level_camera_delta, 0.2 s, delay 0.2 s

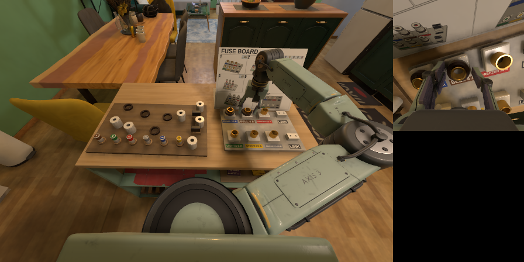R 260 477 489, 0 100 0, 95 0 -31, 59. Base. Head 1 53. Camera 537, 0 80 60, 100 0 0

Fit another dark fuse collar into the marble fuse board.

R498487500500500500501 B500500500
